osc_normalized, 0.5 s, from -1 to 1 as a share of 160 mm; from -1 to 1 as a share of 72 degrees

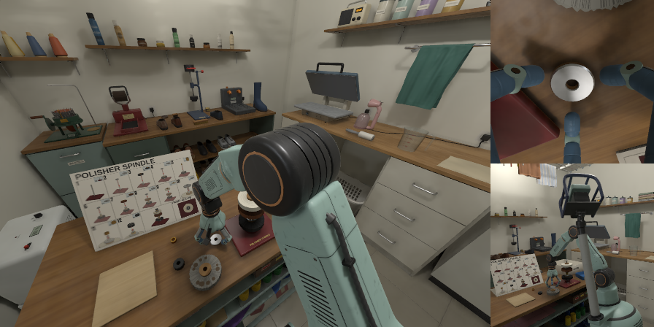R 446 61 19, -1 0 -100, 89 45 0, 59, tips 0 -38 139, 32 19 140, -33 19 140. Base. Camera 57 163 613, 72 -44 -54, -52 -85 0

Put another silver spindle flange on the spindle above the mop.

[0.000, 0.006, -0.091, 0.000, 0.000, 0.000, 0.33, 0.000, 0.039, -0.042, -0.040, -0.024, -0.046, 0.040, -0.023, -0.047, 0.000, 0.000, 0.000]
